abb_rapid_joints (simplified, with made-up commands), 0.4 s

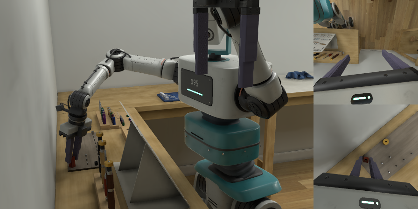R joints 104 49 -121 97 81 -72 -72, 514 -340 47, 14 -23 -96, -85 -53 0, 28. L joints 150 4 112 45 29 115 128, 383 485 508, 0 0 -100, 0 100 0, 128. Torso joints 387. Base. Camera 770 1033 635, -41 -87 -27, -90 43 -2
T_ROB_R: MoveAbsJ [103.9,49.0,-121.3,97.2,81.0,-72.5,-72.3], v10, fine, tool0;
T_ROB_R: g_MoveTo 27.6;
T_ROB_L: MoveAbsJ [149.8,4.4,112.4,45.4,29.0,115.0,128.2], v10, fine, tool0;
T_ROB_L: g_MoveTo 128.0;
Set_torso [387.2];
Set_base [0.0,0.0,0.0];

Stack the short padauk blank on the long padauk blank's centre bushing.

T_ROB_R: MoveAbsJ [103.3,48.9,-121.4,97.0,80.6,-72.0,-72.1], v20, fine, tool0;
T_ROB_R: g_MoveTo 0.0;
Set_base [-0.1,0.0,0.0];
